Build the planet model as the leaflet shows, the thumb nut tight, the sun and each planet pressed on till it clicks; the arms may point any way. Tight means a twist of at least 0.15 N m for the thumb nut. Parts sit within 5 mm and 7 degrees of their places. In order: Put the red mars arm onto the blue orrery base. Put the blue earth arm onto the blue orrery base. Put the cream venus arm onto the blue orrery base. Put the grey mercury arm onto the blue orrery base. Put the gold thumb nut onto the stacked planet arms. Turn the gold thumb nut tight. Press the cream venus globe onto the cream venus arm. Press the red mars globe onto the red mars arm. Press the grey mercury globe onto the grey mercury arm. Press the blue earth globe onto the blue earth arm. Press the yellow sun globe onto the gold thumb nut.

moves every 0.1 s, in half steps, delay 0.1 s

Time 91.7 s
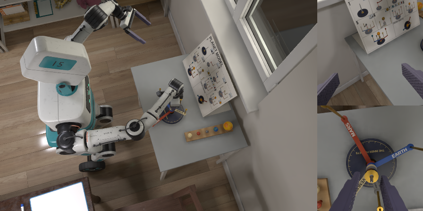C569 R532878397504600499492501600042e482809339 L492847499572568483480496402128e437753454

R513460485490436482500e499466467
R515468483488436482500e499474465
R516478480486436482506e499480465
R518486478486436480500
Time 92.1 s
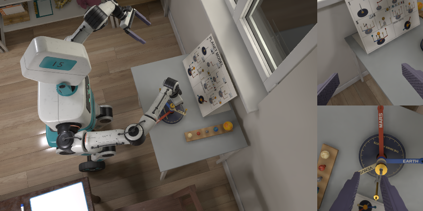C569 R535869393519598498447512584042e482803331 L492847499572568483480496402128e437754453

R519492474484436481500
R523498471480436482500
R524506468478436482500
R525514464478438480500e494494450
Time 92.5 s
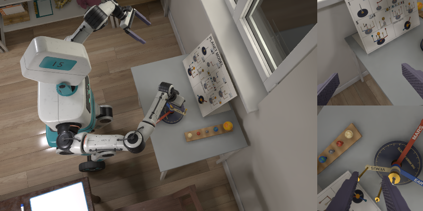C569 R539867388534594499417530547048e482800322 L492847499572568483480496402128e437753453

R526520460478440480500
R528524459474440481500
R528528459471440479500
R526528460471442479500
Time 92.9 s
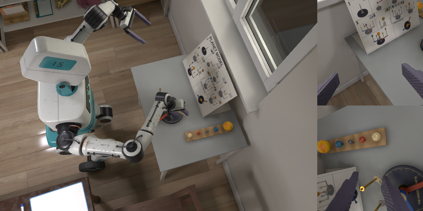C569 R545871379548588501412548499048e480801312 L492847499572568483480496402128e437753453

R525528462471442479500
R525530464469444478500e491504465
R526530466467444476500
R524528467465446477500
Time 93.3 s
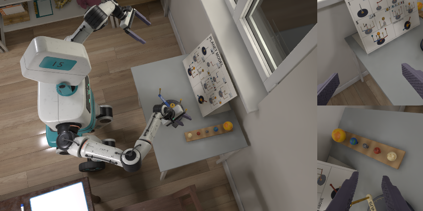C569 R551878371560580506432555452048e478802303 L492847499572568483480496402128e437753453

R520532469465448477500
R519532474462448475500
R519532474462448473500
R516532478460450474500
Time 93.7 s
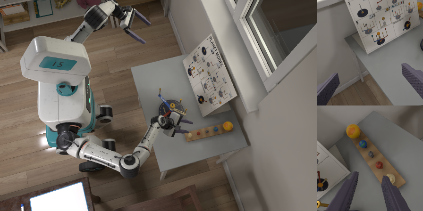C569 R556885364570570512469545416048e477805297 L492847499572568483480496402128e437753453

R514534481459452472500e494536479
R515534483461456471500e494542479
R513532483464460473500e489546476 Le503498504
R508526488469468478500e490540480
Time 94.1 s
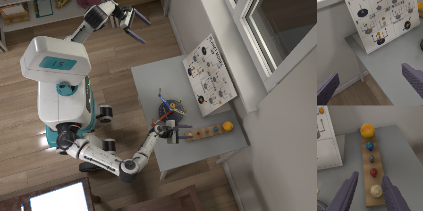C569 R559892360578559519509519402048e475811292 L492847499572568483480496402128e437753454

R506520491478478484500
R505508497490490492500
hold
R498500500500500500500
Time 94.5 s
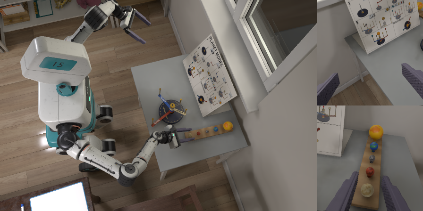C569 R560896358581553524528500404048e474817290 L492847499572568483480496402128e437754453

hold
R500502500500500500494
R500512502
R500524502
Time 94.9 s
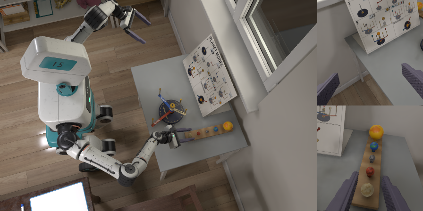C569 R560896358581553524528500404048e474817290 L492847499572568483480496402128e437754453

R500526500
R498522500
R498518502
R500516500
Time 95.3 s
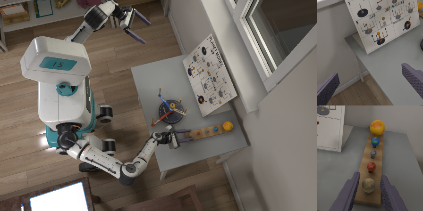C569 R560901358581553524528500404042e474821291 L492847499572568483480496402128e437754453

R500510500
hold
hold
R500500500500500500460
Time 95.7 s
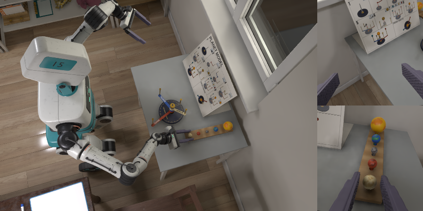C569 R560904358581553524528500404042e474822291 L492847499572568483480496402128e437754453

R500500500500500500460
R500500500500500500460
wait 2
R500500500500500500473
hold
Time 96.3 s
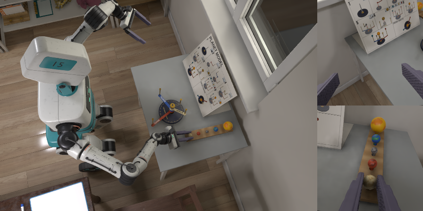C569 R560904358581553524528500404026e474822291 L492847499572568483480496402128e437754453

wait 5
R500480502
R499458506500498500500
R494436522
R489424537500496500500
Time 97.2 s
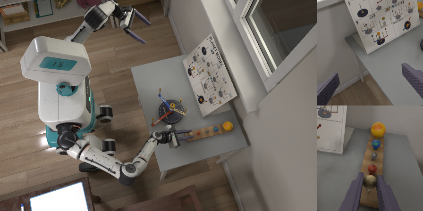C569 R560898360581553524529500404026e474819290 L492847499572568483480496402128e437754453

R487412548500496500500
R488406551500496500500e506432521
R487406556500496500500
R485410558500496500500
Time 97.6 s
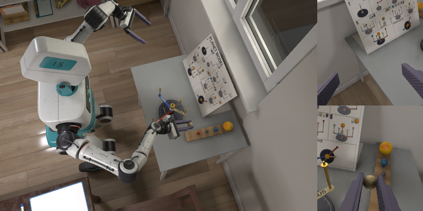C569 R557878370581553527532500405026e475807292 L492847499572568483480496402128e437754453

R483422567500494500500
R482440573500494500500
R483472565
R488496549500496500500
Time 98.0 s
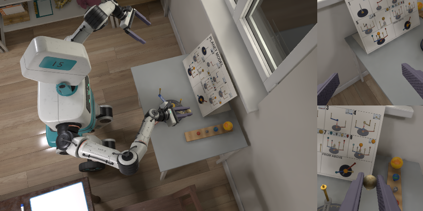C569 R553863385580553530535500406026e476795300 L492847499572568483480496402128e437753453

R495506527
R500502508
hold
hold
hold
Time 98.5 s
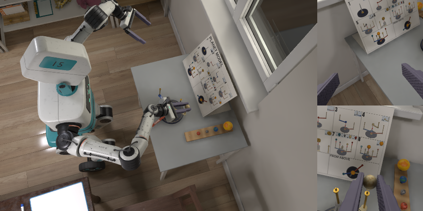C569 R552864390579553531536500407026e478795304 L492847499572568483480496402128e437753453

R500506500
R498510500
R498512500
R498512500
R500512500
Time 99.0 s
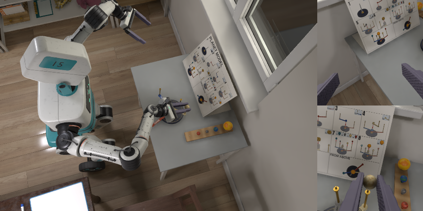C569 R552865390579553531537500407026e478796305 L492847499572568483480496402128e437753453

R500512500
R500512500
R500512500
R500512500
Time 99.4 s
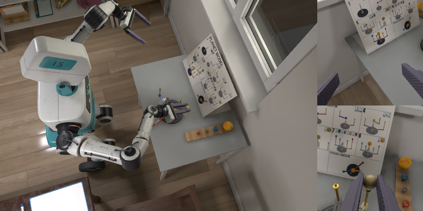C569 R552868390579553531536500407026e478798305 L492847499572568483480496402128e437753453

R500510500
R500514498
R500516498
hold
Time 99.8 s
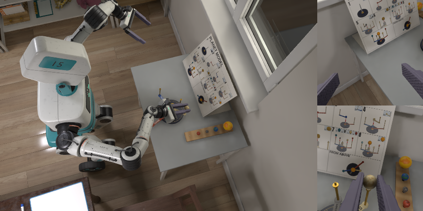C569 R552869390580552531537500407026e479800305 L492847499572567483480496402128e437753453

hold
hold
R498520498
R500526498
R500530498
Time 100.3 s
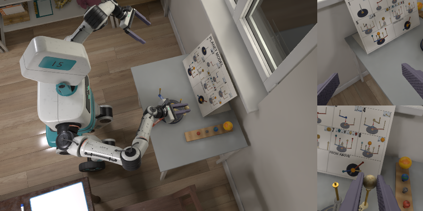C569 R552869390580551531536500407026e479800305 L492847499572567483480496402128e437753453

R500534498
R502504500500500500500
R502504500499500504500
hold
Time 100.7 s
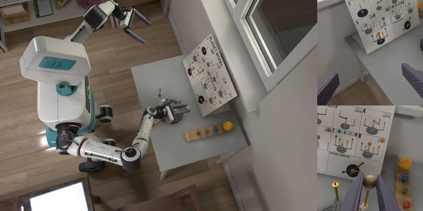C569 R552869390580550531537500407026e479801304 L492847499572568483480496402128e437753453

hold
hold
hold
R500500500498500502500
R500498500
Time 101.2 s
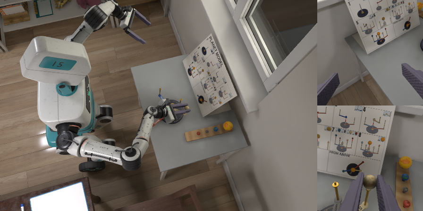C569 R552869390580552531537500407026e479800305 L492847499572568483480496402128e437753453

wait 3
R500496500
R500494500
hold
R500494500500502500500
hold
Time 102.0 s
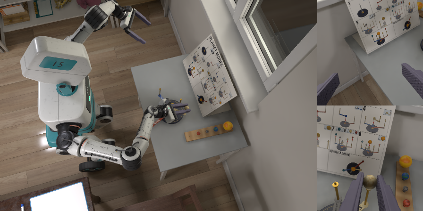C569 R552869390579553531536500407026e479799305 L492847499572568483480496402128e437753453

hold
R500500500500500500500
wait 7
R500500500500500500515
hold
hold
hold
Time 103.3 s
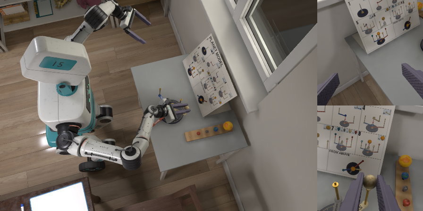C569 R552869390579554530536500407026e479799305 L492847499572568483480496402128e437753453

hold
hold
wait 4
R500502500
hold
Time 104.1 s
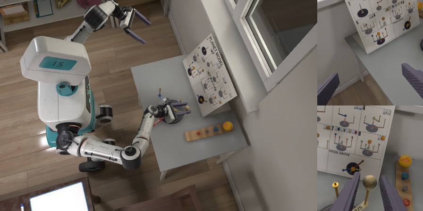C569 R552869390579554530536500407041e479799305 L492847499572568483480496402128e437753453

R500502500
hold
hold
R500496500
R502476498
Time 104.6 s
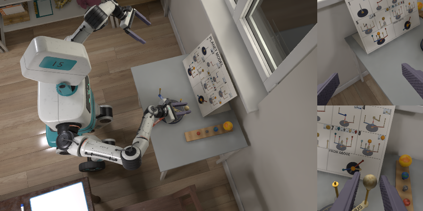C569 R552869390579554530536500407041e479799305 L492847499572568483480496402128e437753453

R506454491500500498503
R519446472
R535452452
R550484435
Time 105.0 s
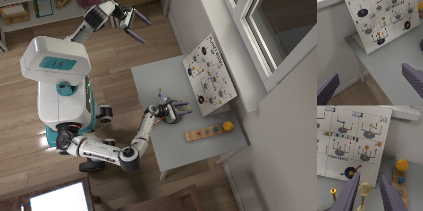C569 R554861387579553530536499407044e477794302 L492847499572568483480496402128e437753453

R556522427
R555554429
R548570437
R535584452
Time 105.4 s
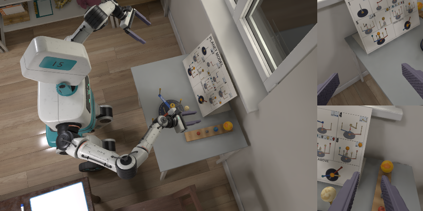C569 R565864372579553530536499407044e474797295 L492847499572568483480496402128e437753453

R527594464502500500500
R518598476
R511594483
R508574490
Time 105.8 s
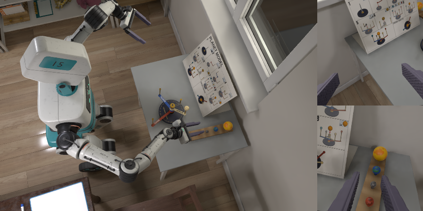C569 R572884364579553531536500407044e476812293 L492847499572568483480496402128e437753453

R505552493
R501526496
R500508500
hold
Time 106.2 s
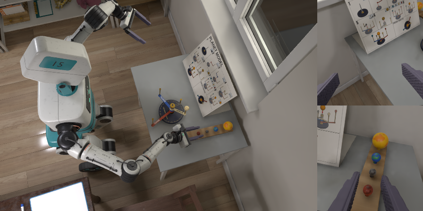C569 R573896362579553531536500407044e476821294 L492847499572568483480496402128e437753453

R500500500
R500502500500500500493
R502514500
R502526502
R502530502
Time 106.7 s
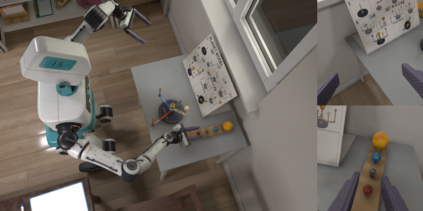C569 R573897362579553531536500407044e476822295 L492847499572568483480496402128e437753453

R502526502
R500522502
R500518500
R500510500
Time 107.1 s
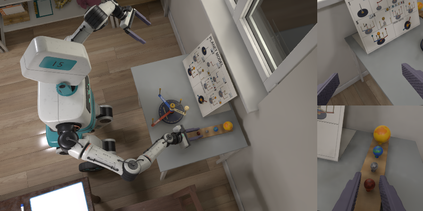C569 R574903362579553531536500407037e476827296 L492847499572568483480496402128e437753453

hold
hold
R500500500498500500463
hold
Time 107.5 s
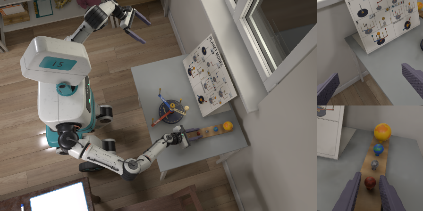C569 R574905362579553531536500407037e476828297 L492847499572568483480496402128e437753453

R500500500500500500500
hold
hold
hold
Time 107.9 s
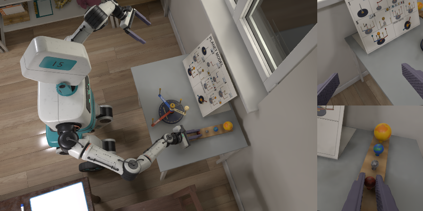C569 R574905362579553531536500407021e476828297 L492847499572568483480496402128e437753453

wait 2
R496482501
R488466502500498500500
R463458508500490500500
R435458513500484500500
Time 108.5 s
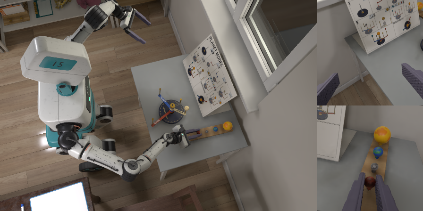C569 R573901362579553531537500407021e476825295 L492847499572568483480496402128e437753453

R420454517500482500500
R416446517500480500500
R416440517500482500500
R416440517500484502500
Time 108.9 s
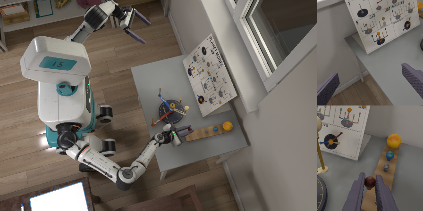C569 R556891366575553541548499412021e470817284 L492847499572568483480496402128e437753453

R414440518500482502500
R414438518500480500500
R414438518500480500500
R414440518500480502500
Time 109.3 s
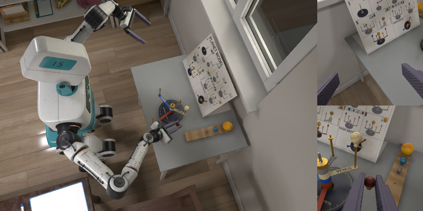C569 R538877369569553550559499419021e463808275 L492847499572568483480496402128e437753454

R414442518500482502500e461470469
R410448519500482500500e458490466
R408462519500480500500e461500469
R410478519500480500500e466510472
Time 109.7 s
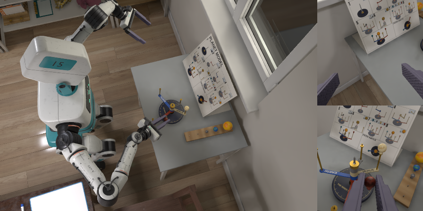C569 R519865373561553559569500428021e454801267 L492847499572568483480496402128e437753454

R428494515500484500500e476516481
R449506510500488502500
R475506507
R492502502
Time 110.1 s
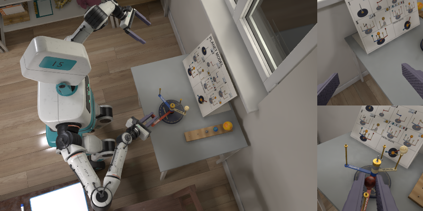C569 R503863376554553565577500436021e449804262 L492847499572568483480496402128e437753454

hold
hold
hold
R502504500502500500500
R504510499502500502500
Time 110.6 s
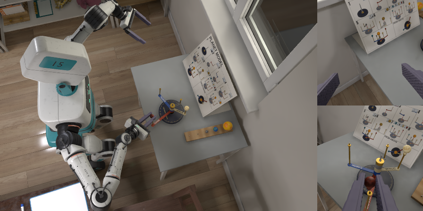C569 R502863376553553566578500437021e448804262 L492847499572568483480496402128e437753453

R504512497
R502510498502500502500
R502510498502500502500
R502512500
